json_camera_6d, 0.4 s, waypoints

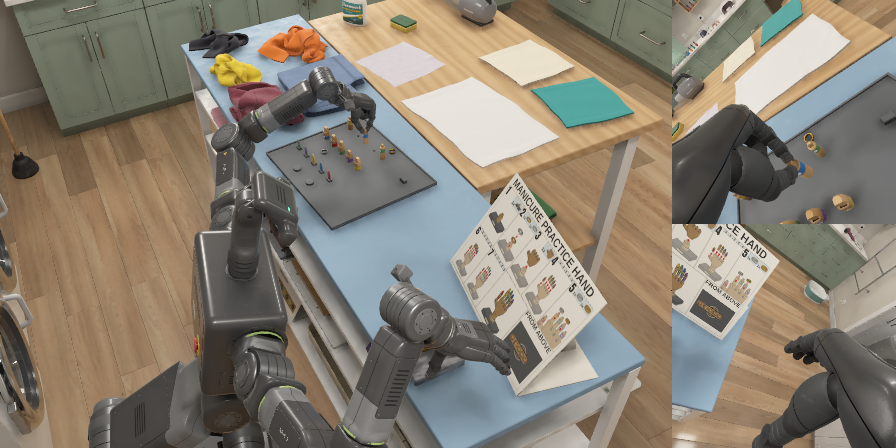R 218 240 1157, 6 73 68, 97 -20 14, 96, tips 15 -12 123, 21 106 124, 4 106 125, -13 107 122, -28 104 102. L 86 -283 2007, 12 70 71, -86 43 -29, 0, tips 15 -37 123, 16 -53 124, 7 -45 64, -10 -42 57, -22 -41 52. Base. Camera 1296, -5 -73 -68
{"right": {"position": [0.218, 0.240, 1.157], "rotation": [-0.235, -0.653, 0.720, 0.970, -0.201, 0.135], "gripper": 0.096, "thumb": [0.015, -0.012, 0.123], "index": [0.021, 0.106, 0.124], "middle": [0.004, 0.106, 0.125], "ring": [-0.013, 0.107, 0.122], "little": [-0.028, 0.104, 0.102]}, "left": {"position": [0.086, -0.283, 2.007], "rotation": [0.504, 0.570, -0.649, -0.856, 0.431, -0.285], "gripper": 0.000, "thumb": [0.015, -0.037, 0.123], "index": [0.016, -0.053, 0.124], "middle": [0.007, -0.045, 0.064], "ring": [-0.010, -0.042, 0.057], "little": [-0.022, -0.041, 0.052]}, "base": [0.000, 0.000, 0.000]}

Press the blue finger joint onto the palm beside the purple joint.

{"right": {"position": [0.218, 0.240, 1.157], "rotation": [-0.235, -0.651, 0.722, 0.971, -0.197, 0.138], "gripper": 0.096, "thumb": [0.015, -0.012, 0.123], "index": [0.021, 0.106, 0.124], "middle": [0.004, 0.106, 0.125], "ring": [-0.013, 0.107, 0.122], "little": [-0.028, 0.104, 0.102]}, "left": {"position": [0.105, -0.230, 1.919], "rotation": [0.502, 0.566, -0.654, -0.857, 0.427, -0.288], "gripper": 0.000, "thumb": [0.016, -0.045, 0.121], "index": [0.018, -0.045, 0.121], "middle": [0.007, -0.045, 0.063], "ring": [-0.010, -0.043, 0.056], "little": [-0.021, -0.041, 0.052]}, "base": [0.000, 0.000, 0.000]}
